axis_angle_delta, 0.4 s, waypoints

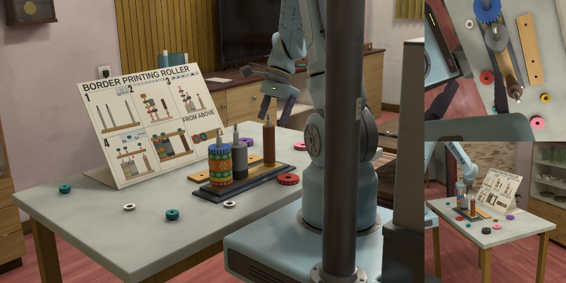R 376 -134 178, 8 47 -88, 99 -14 1, 69. Base. Camera -436 779 489, 71 -64 -30, -68 -73 -5

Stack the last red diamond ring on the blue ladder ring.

position: -4.1 -4.9 -6.1; rotation: 0.62 -0.20 -0.76 24.6
base: 0.0 0.0 0.0
